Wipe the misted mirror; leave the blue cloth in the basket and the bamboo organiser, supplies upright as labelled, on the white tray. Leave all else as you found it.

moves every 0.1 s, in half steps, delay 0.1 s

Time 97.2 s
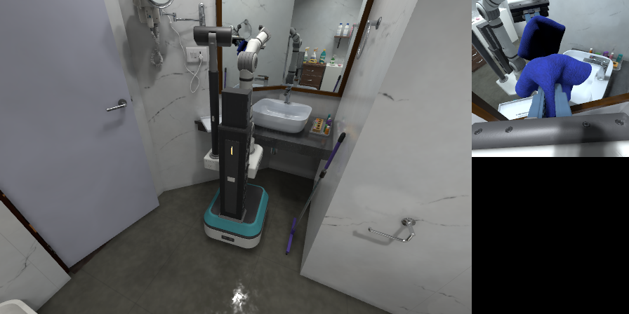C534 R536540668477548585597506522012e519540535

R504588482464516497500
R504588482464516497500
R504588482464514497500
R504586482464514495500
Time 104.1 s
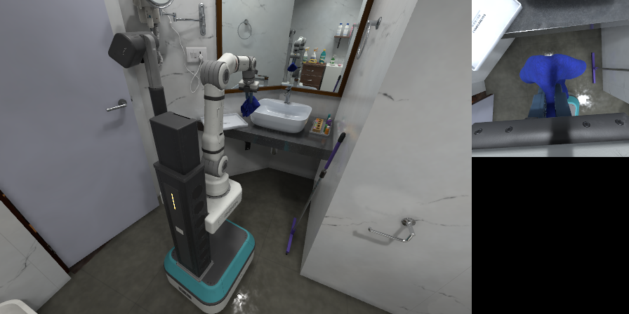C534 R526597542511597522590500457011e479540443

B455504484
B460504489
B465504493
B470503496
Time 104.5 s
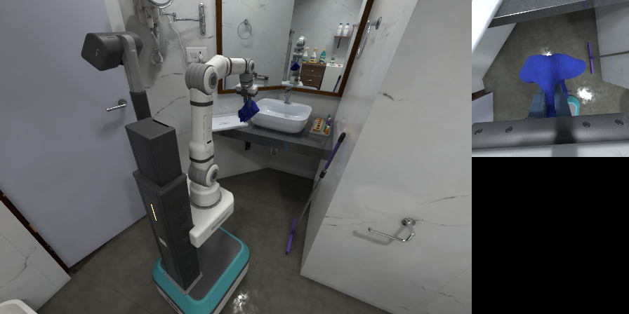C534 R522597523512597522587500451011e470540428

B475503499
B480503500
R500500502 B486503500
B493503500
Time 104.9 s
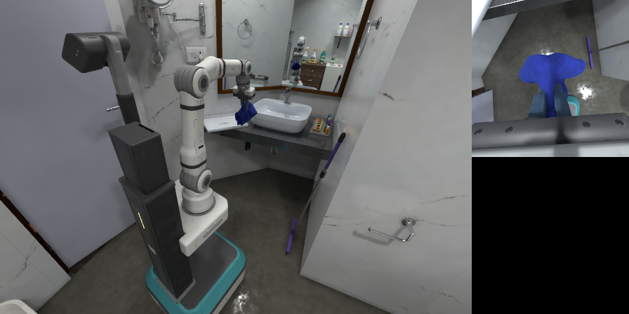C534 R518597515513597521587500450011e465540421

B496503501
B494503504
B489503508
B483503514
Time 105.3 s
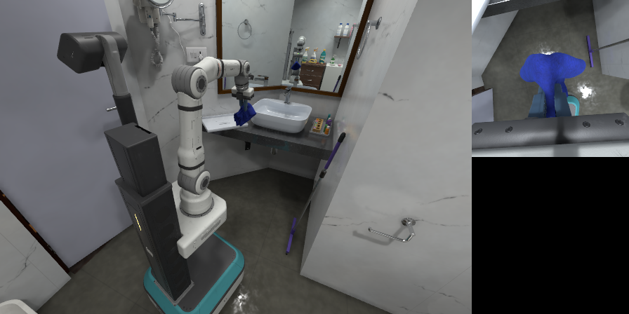C534 R517597513512597521587500450011e463540419

B478503522
R498498498 B472502531
R498500500 B466501541
B461501549
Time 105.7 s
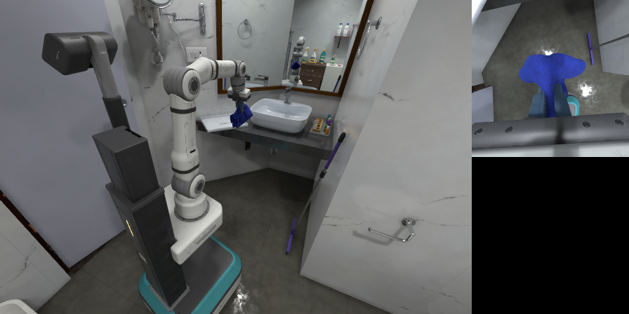C534 R509597506512597521587500451011e456540410

R498500500 B457500556
R500500500500500500500 B452499561
R498498498 B447498565
B444497568
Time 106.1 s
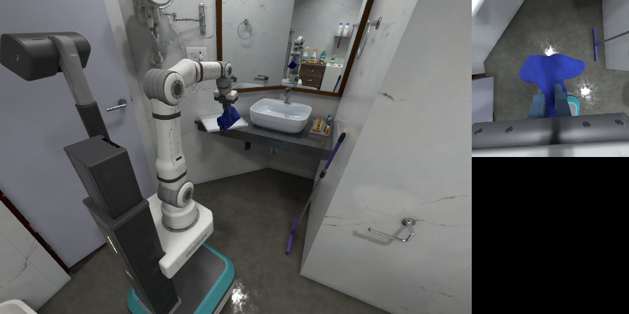C534 R489597495510597522591500458011e444540395

B442496570
B440495572
R500500500500498500500 B438494572
B438493573
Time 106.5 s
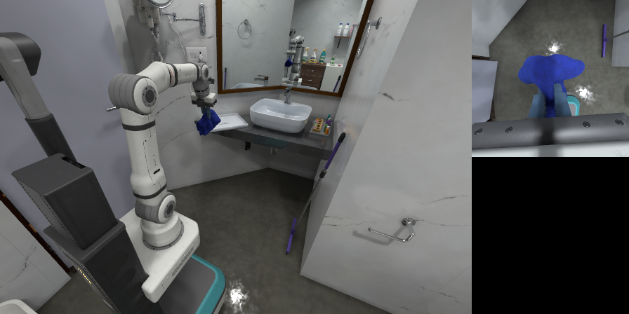C534 R466597481508597523595500468011e433540380

B436492572
B436492570
B436491568
B437491564
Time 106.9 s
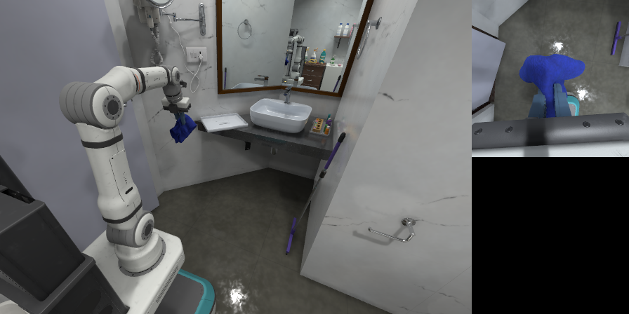C534 R434597459504597524599500484011e417540350

B440491559
R502500500 B442491554
B444491546
B447491538
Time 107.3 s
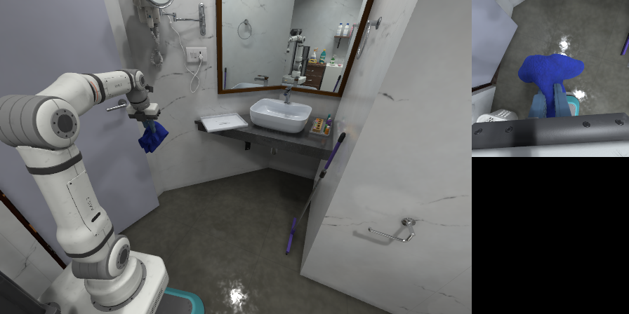C534 R411597439501597525600500498011e409540332

B451492532
B455492524
R502500501 B459492520
B463493517
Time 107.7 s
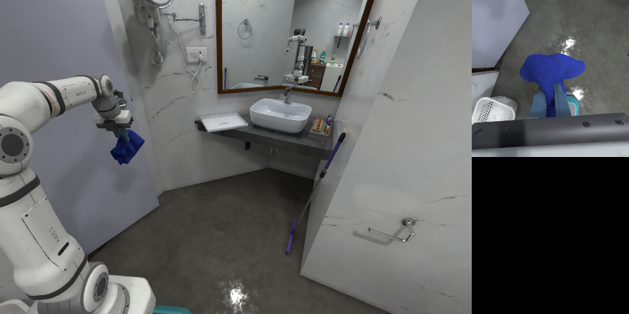C534 R394597417498597525600500509011e404540311

R502500501 B467493514
B473493510
B478493505
B484493502
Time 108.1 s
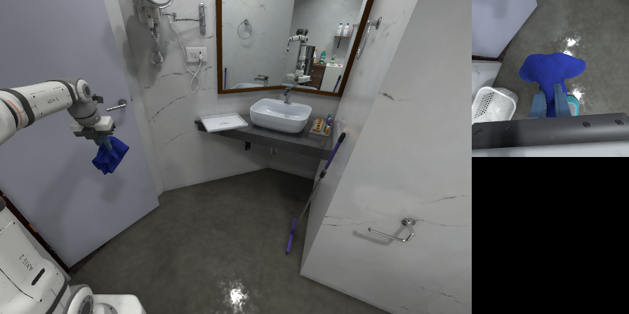C534 R385597402496597525599500516011e402540296

B490493499
hold
hold
hold
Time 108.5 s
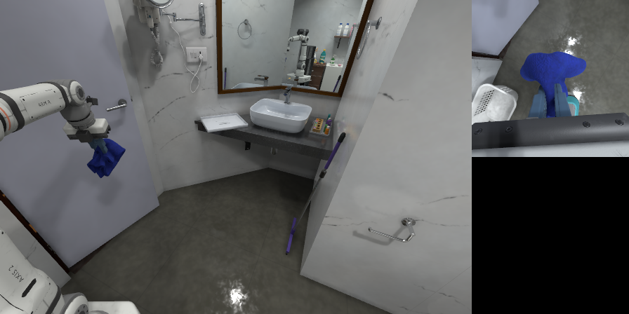C534 R384597399496597524599500516011e402540294

B500500500
hold
hold
hold
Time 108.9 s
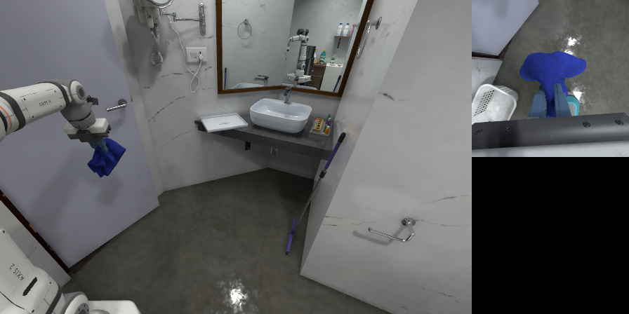C534 R384597400496597524599500516011e402540294

hold
hold
hold
hold
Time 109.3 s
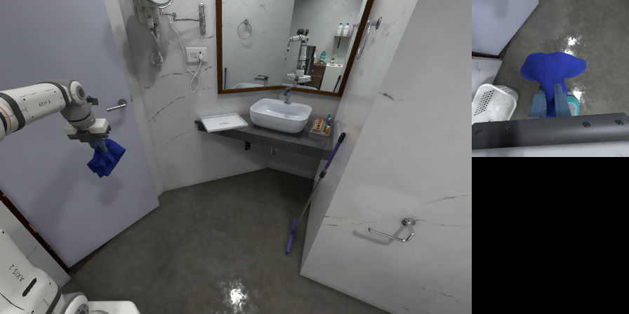C534 R384597399496597524599500516011e402540294

hold
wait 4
R500502500
R500512500e500512500
R500528500e500528500
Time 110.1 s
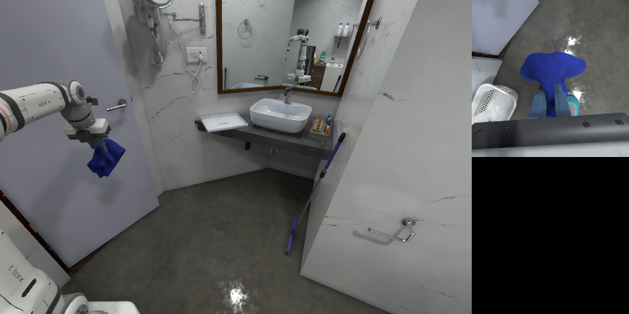C534 R384598399496597524599500516011e402540294

R500542500e500540500
R500546500e500542500
R500544500e500542500
R500532500e500542500
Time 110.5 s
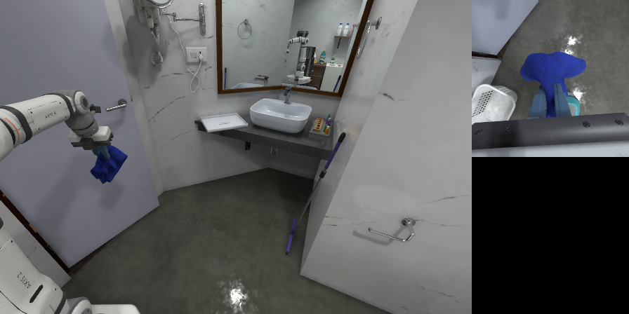C534 R384607399496597524599500516011e402549294

R500516500e500526500
hold
hold
hold
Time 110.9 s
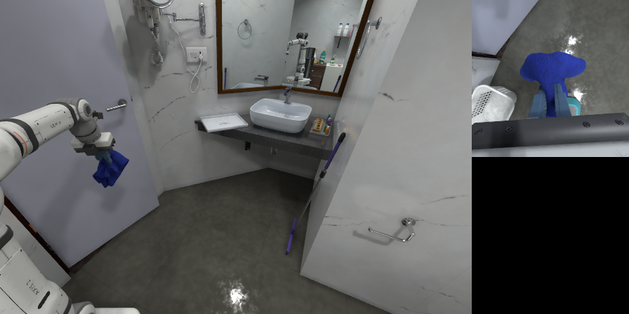C534 R384610399496597524599500516011e402552294

hold
hold
R485518490499502502500
R468538479496504503500
R450558467496506503500
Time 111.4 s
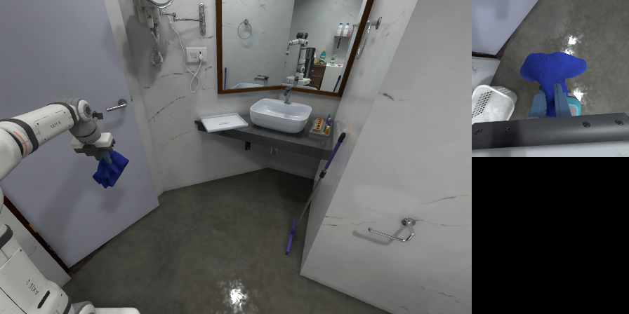C534 R383611399496597524599500516011e402552294

R440572460495506504500
R434582454495506506500
R431582455495508506500
R431582455495508506500
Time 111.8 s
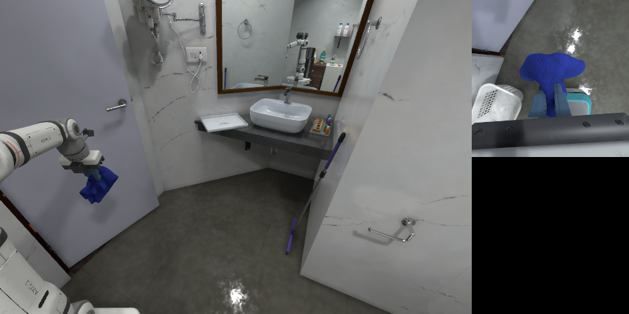C534 R369628390494598521599504510011e401552292

R434582454493508505500
R434584454494508503500
R434584454494508503500
R436584453494508503500
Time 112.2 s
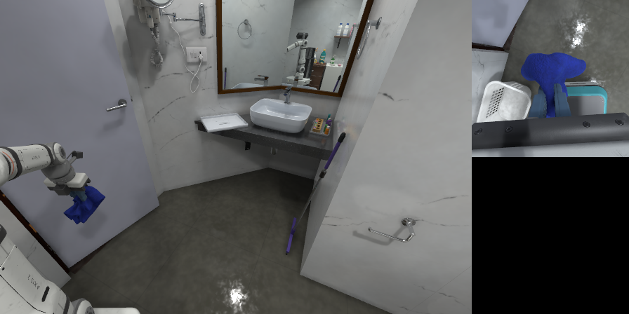C534 R355646380493598517600506504011e398553295

R437582452493510505500
R437584452494510503500
R440584451494508503500
R439584453494508503500
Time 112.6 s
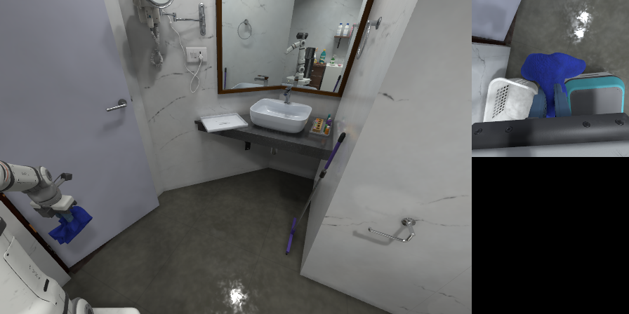C534 R342664370492599513600508497011e391554302

R439582453494510503500
R438584450495510502500
R438582450495508502500
R437582452495508502500
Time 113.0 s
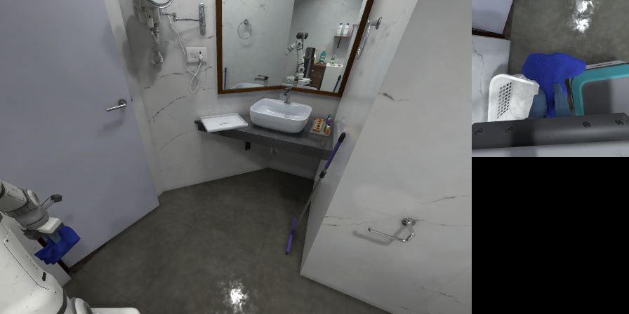C534 R330679361492599510599509491011e382557308

R437582452495510502500
R435582451496510500500
R435580451496508500500
R434580450496508500500
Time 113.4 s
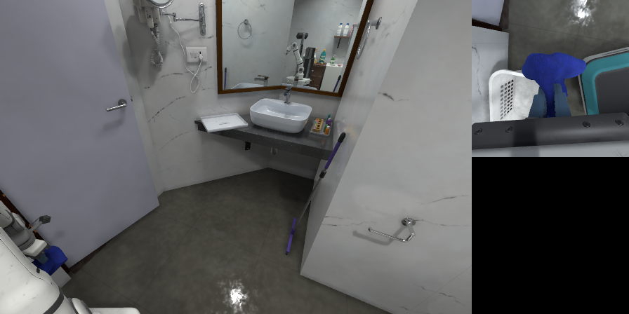C534 R315699350493600507598508483011e361566315

R434580450496510500500
R434578450496510500500
R435576448496508500500
R434576445496508498500
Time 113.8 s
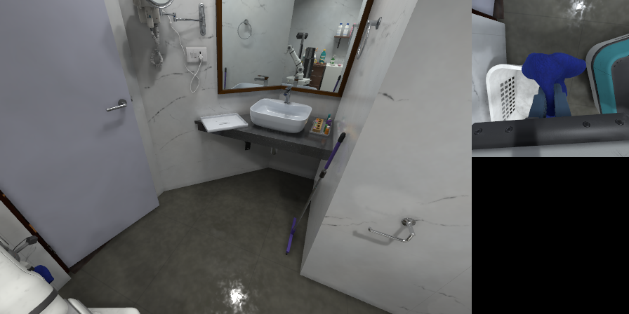C534 R303714340494600505597507478011e347575316

R433574443496508498500
R434574441498510499500
R436572442498510499500
R437572440496508498500
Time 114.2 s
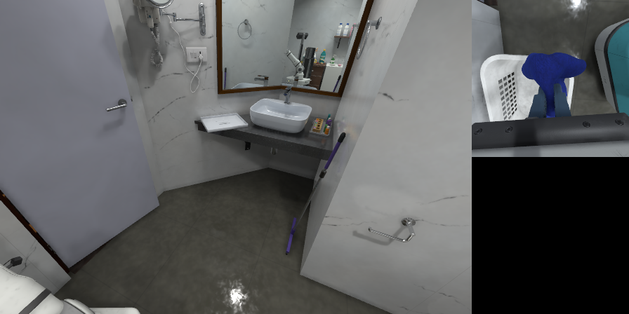C534 R287732326496600503596504471011e327592310

R436570437496508498500
R436570437498508499500
R436570437498508499500
R437570438498508499500
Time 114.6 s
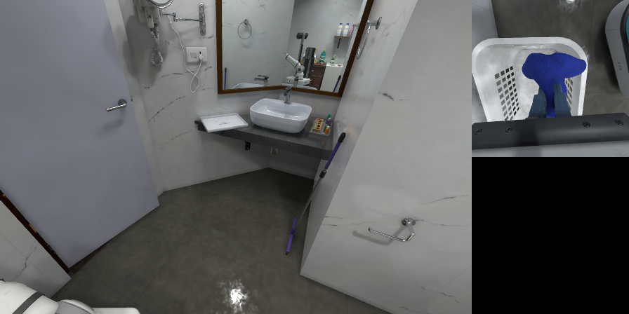C534 R274747313499600501594502465011e315608303

R439566439498506499500
R451552452498506499500
R466536466
R481516484
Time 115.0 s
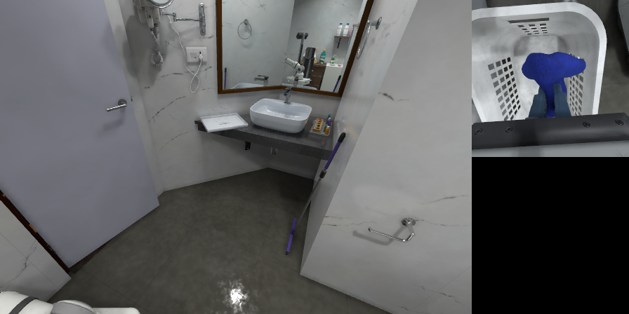C534 R262760302500600500592500461011e308622296

R494504495500502500500
hold
hold
hold
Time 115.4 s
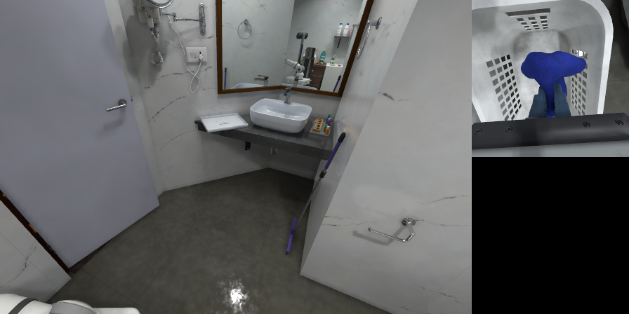C534 R261761300500600500592500460011e308623295

hold
hold
R500500500
hold
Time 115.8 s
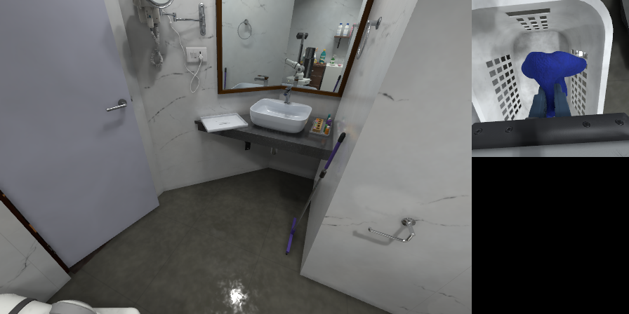C534 R261761300500600500592500460011e308623295

R500510500
R498530499
R496558498
R496582495
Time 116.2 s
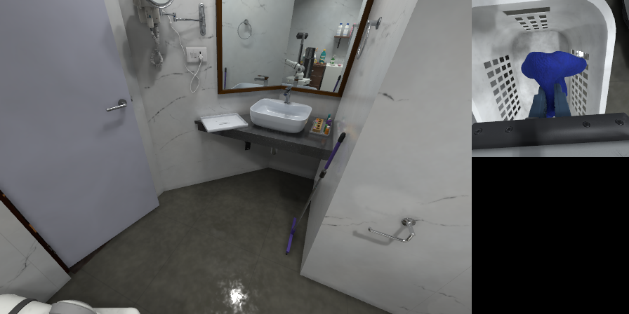C534 R261767300500600500592500460011e306628295

R496598495499502502500
R496604495
R496604495501502503500
R496602495502500505500
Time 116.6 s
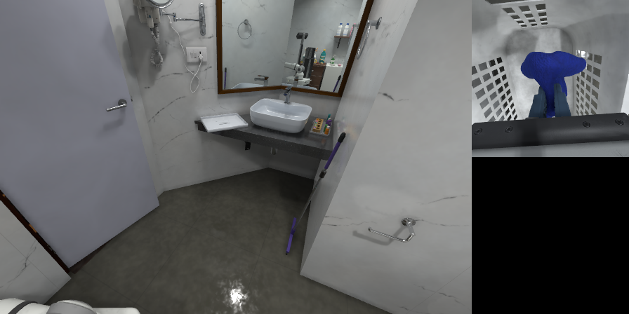C534 R260789299500600500591500459011e303648295

R496600498501500507500
R498596499500500509500
R497596501501500512500
R497594501501500512500
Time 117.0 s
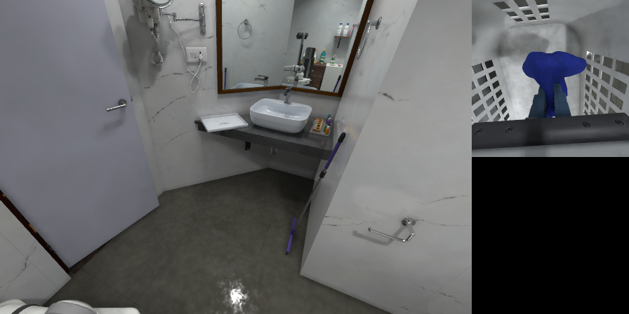C534 R259807299496600500591504460010e304664295

R497594501501500512500
R496594500501500512500
R498584499502500510500
R500564500503500508500
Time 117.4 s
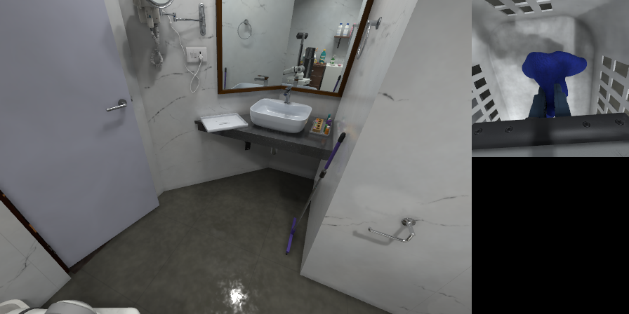C534 R258829299488599501591511460010e310690294

R497540501501500507500
R498518499
hold
hold
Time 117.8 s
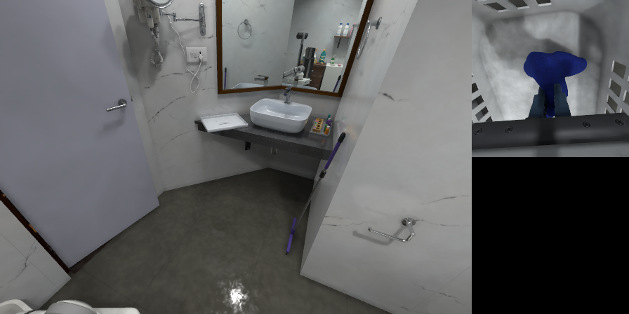C534 R258835299485599501590514460010e313696294

hold
R499500502
hold
R500500500
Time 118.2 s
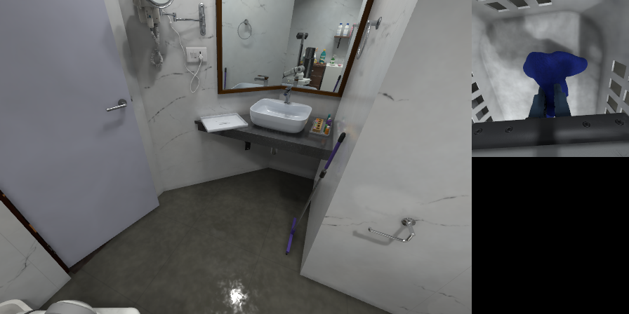C534 R258835299485599501590514460010e313696294

hold
hold
hold
hold
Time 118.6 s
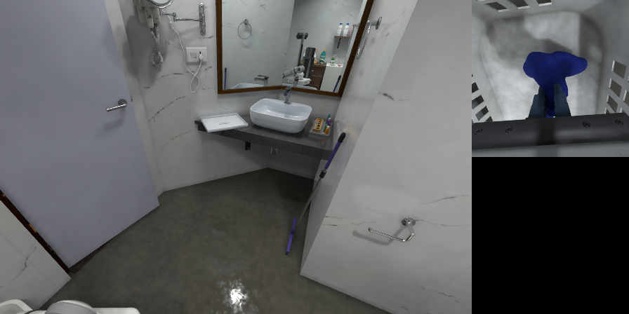C534 R258835299485599501590514460010e313696294

R500500500500500500535
hold
hold
hold
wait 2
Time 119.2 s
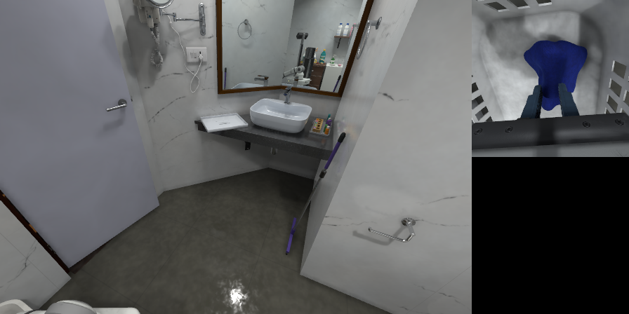C534 R258835299485599501590514460034e313696294

hold
hold
R500488500501500498515
R500464500499500497500
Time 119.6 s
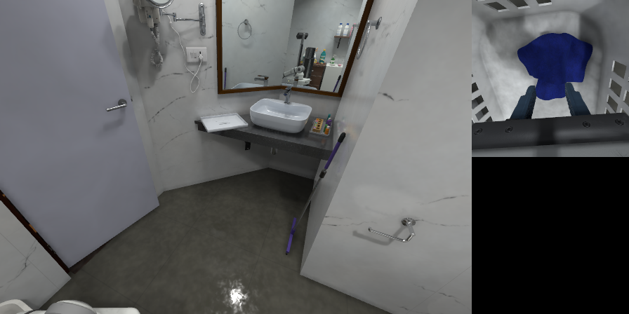C534 R258835299485599501590514460045e313695294

R500434500500500496500
R502408501499500493500
R503390499498500490500
R502384501498502490500
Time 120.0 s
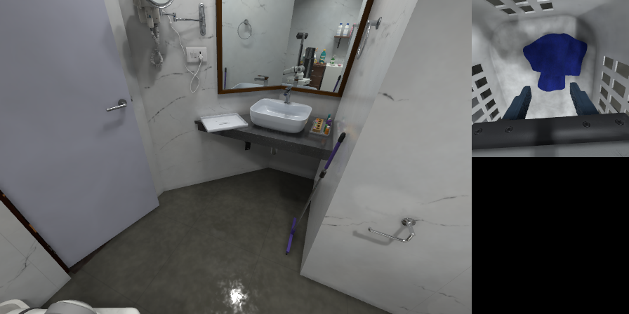C534 R258819299489599501591511460060e306675294

R504384502498500490500
R509384505499500488500
R517386511499502488540
R530392520500504491540
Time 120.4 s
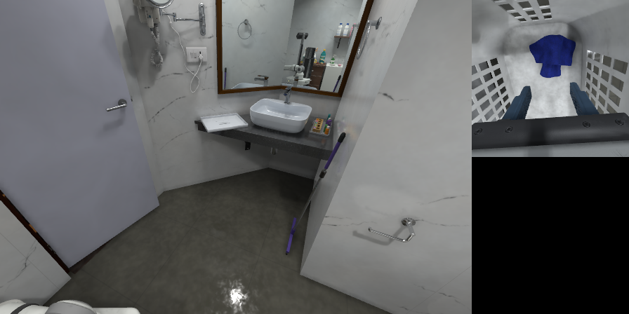C534 R260795299495600500591504459060e303650295

R542400531499506493540
R557410543497510492538
R568422551497510492500
R578436558499512493500
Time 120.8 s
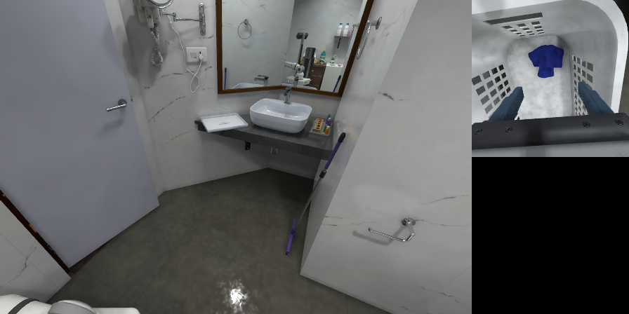C534 R270775307500600499589500454095e307629302

R583446561498512495500
R584450564498512495500
R584452564498514495500
R584454564500514496500
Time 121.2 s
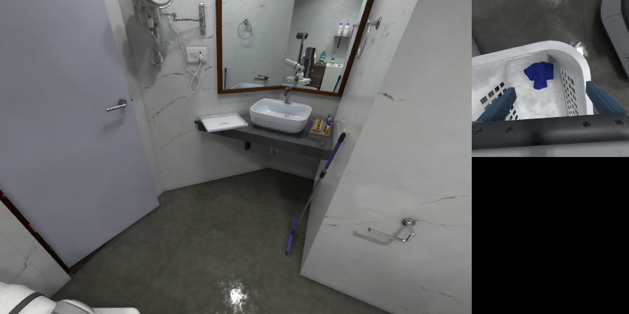C534 R287763320503600498585496447110e314616314

R586454565499514497500
R583452566499514497500
R580450567499514497500
R579450566501514498500
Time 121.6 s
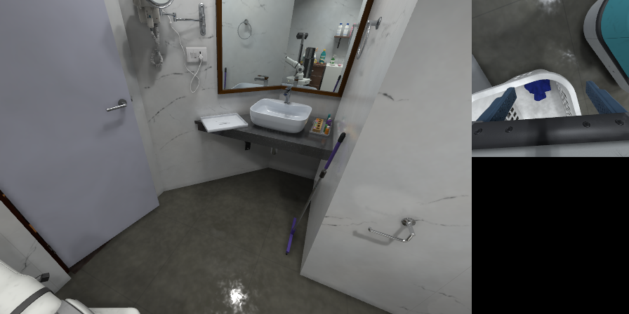C534 R305754334504600497579495439110e325604326

R579448566501514498500
R576446566501514498500
R573444567503514499500
R572444569502516501500
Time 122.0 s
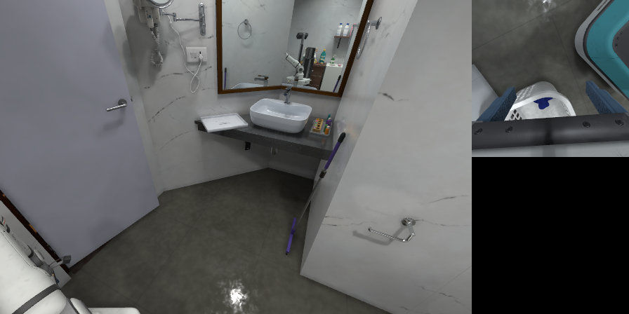C534 R321742348504600497572495431110e340593336

R570442568502516501500
R570442568504516502500
R571440566504518502500
R573440563504518502500
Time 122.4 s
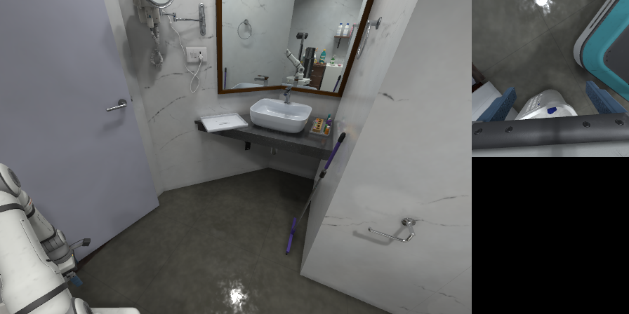C534 R334732360502600498565497424110e352585340

R575438559502516501500
R580438555502516501500
R583440552502518501500
R585440544502518501500
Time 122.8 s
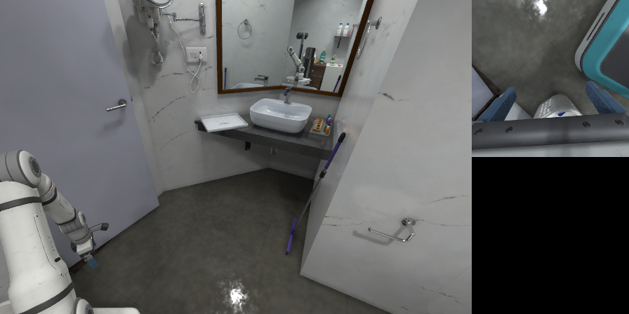C534 R350719373500600499554499416110e370576341

R587440541501518498500
R590440535501516498500
R592440532501516498500
R594438527500518500500
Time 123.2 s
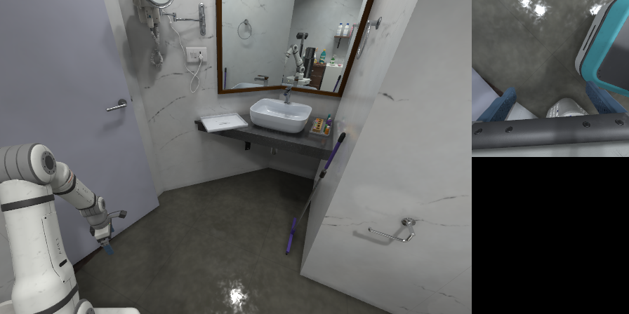C534 R372704383499600500542500409110e388566335

R594438522500518500500
R595440518501516498500
R596440511499516497500
R597438508499518497500
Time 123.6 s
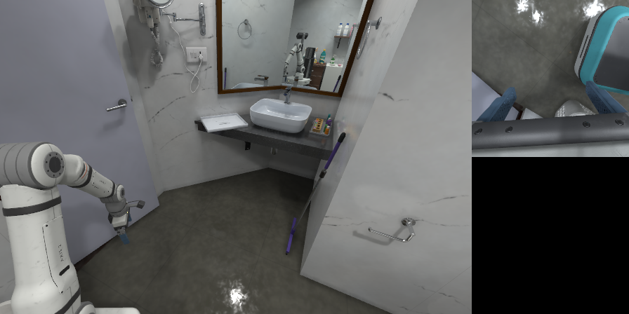C534 R392692387499600500530500405110e400561327

R597438501501518498500
R596438493501516498500
R598440490498516499500
R597440487498518499500
